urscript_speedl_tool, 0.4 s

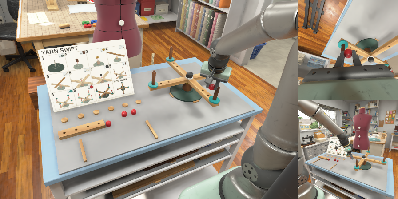R 299 506 749, 16 93 34, -90 0 43, 24. Base. Camera 714, 3 62 78, 100 -5 0

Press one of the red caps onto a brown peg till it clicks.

speedl(in_tool([-0.089, -0.055, 0.015, -0.08, -0.01, -0.20]), a=5)
rq_move(222)
set_base([0.000, 0.000, 0.000])
